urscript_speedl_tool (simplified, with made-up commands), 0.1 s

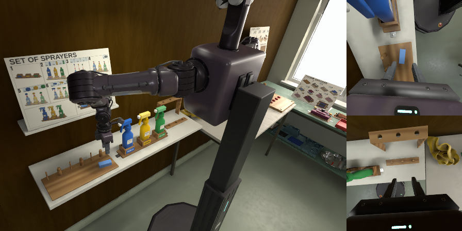R 190 638 1268, -13 98 13, 72 0 70, 40. L -248 759 814, 2 100 0, 52 -1 -85, 43. Base. Camera 1691, 7 53 84, 99 -13 0

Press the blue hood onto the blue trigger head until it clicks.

right: speedl(in_tool([0.000, 0.000, 0.000, 0.00, 0.00, 0.00]), a=5)
right: rq_move(162)
left: speedl(in_tool([-0.047, -0.017, 0.196, 0.00, -0.01, 0.05]), a=5)
left: rq_move(156)
set_base([0.000, 0.000, 0.00])
